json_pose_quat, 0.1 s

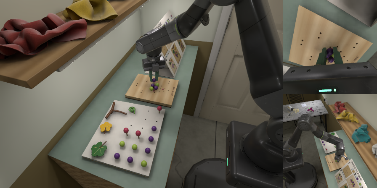R 568 -235 64, 0 0 -100, -85 -53 0, 19. Base. Camera 356 394 583, 31 -66 -69, -93 -37 -6
{"arm": {"position": [0.568, -0.235, 0.064], "rotation": [0.001, -0.874, 0.486, -0.002], "gripper": 0.019}, "base": [0.000, 0.000, 0.000]}

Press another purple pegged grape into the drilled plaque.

{"arm": {"position": [0.568, -0.235, 0.052], "gripper": 0.000}}
